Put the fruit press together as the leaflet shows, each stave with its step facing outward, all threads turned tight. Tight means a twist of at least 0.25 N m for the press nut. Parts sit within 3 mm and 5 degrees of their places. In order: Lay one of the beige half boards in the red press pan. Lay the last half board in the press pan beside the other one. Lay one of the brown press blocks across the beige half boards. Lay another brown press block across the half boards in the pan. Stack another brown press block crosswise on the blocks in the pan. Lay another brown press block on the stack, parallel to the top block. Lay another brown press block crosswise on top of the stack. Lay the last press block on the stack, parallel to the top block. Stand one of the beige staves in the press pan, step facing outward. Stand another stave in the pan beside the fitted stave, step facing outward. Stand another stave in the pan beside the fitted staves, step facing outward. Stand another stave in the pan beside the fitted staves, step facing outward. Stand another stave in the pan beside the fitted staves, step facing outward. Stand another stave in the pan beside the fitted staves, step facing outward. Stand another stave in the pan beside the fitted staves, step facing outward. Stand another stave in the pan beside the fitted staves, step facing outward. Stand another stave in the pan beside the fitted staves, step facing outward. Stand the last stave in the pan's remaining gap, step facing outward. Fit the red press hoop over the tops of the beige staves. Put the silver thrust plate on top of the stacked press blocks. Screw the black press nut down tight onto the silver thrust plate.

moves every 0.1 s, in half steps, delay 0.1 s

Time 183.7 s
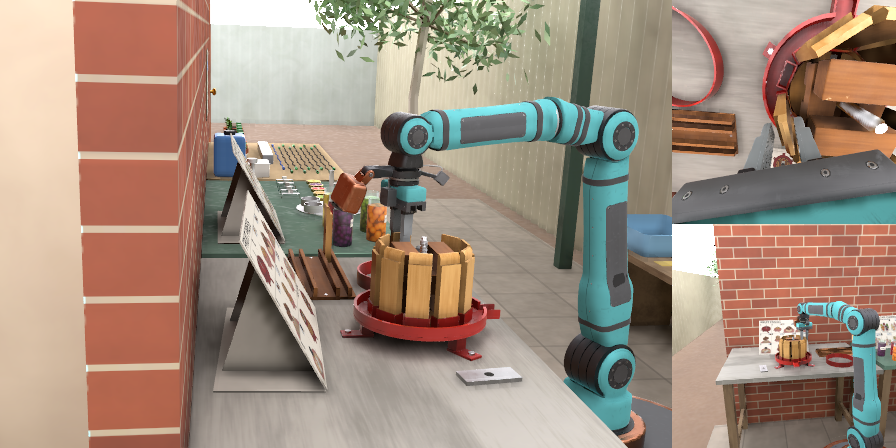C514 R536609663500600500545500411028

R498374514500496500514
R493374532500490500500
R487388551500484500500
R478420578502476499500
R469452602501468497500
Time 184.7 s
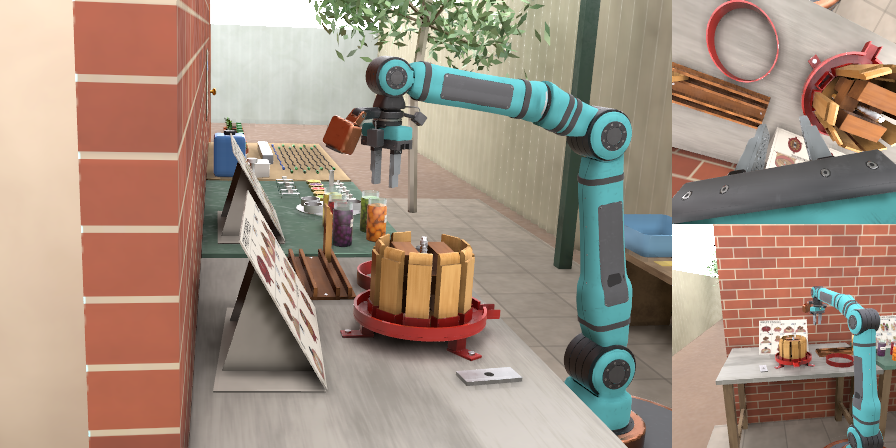C514 R527585689501600500570499429042

R457548636500454500500
R455548635500454500500
R455544635501454502500
R452542634503454501500
R450540635503452501500
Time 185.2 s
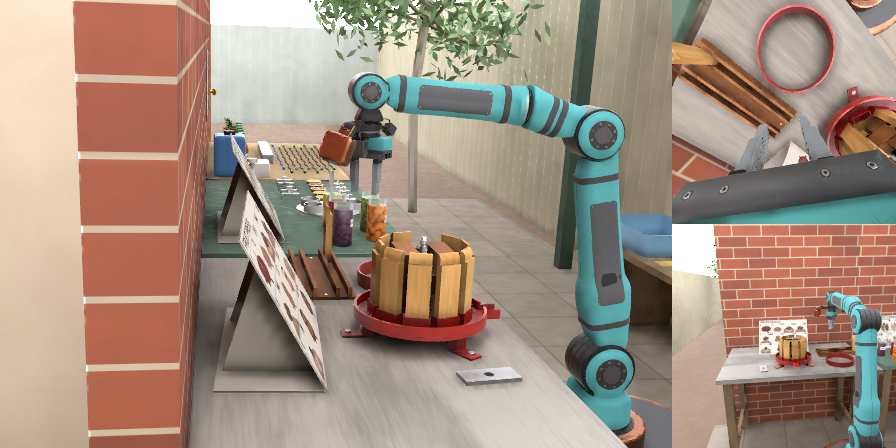C514 R516596720501600499591499458042

R448540636503452501500
R448540636501452502500
R449538634501452502500
R450536631501452502500
R454534620501456502500
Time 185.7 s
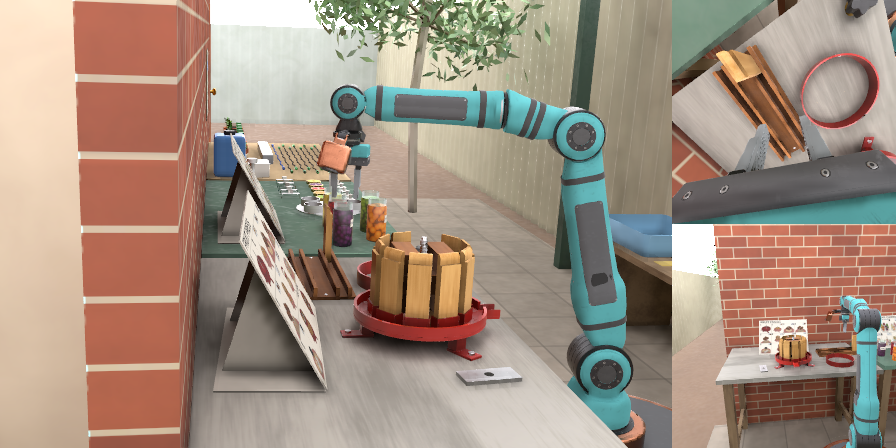C514 R505604747500600500600500491042

R459530604500462500500
R470522579502472499500
R479516553503482501500
R490508529503490501500
hold
